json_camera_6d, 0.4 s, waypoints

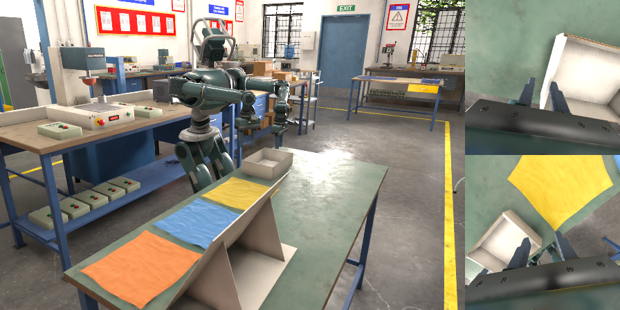R 66 -51 1450, -1 94 33, -88 15 -44, 50. L 251 -51 1736, -2 94 34, -54 28 -80, 30. Base. Camera 621, 1 -94 -33
{"right": {"position": [0.066, -0.051, 1.450], "rotation": [0.467, 0.298, -0.833, -0.884, 0.151, -0.442], "gripper": 0.050}, "left": {"position": [0.251, -0.051, 1.736], "rotation": [0.844, 0.196, -0.499, -0.536, 0.279, -0.797], "gripper": 0.030}, "base": [0.000, 0.000, 0.000]}

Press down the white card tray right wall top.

{"right": {"position": [0.067, -0.051, 1.450], "rotation": [0.467, 0.298, -0.833, -0.884, 0.151, -0.442], "gripper": 0.050}, "left": {"position": [0.253, -0.052, 1.736], "rotation": [0.844, 0.196, -0.499, -0.536, 0.279, -0.797], "gripper": 0.030}, "base": [0.000, 0.000, 0.000]}
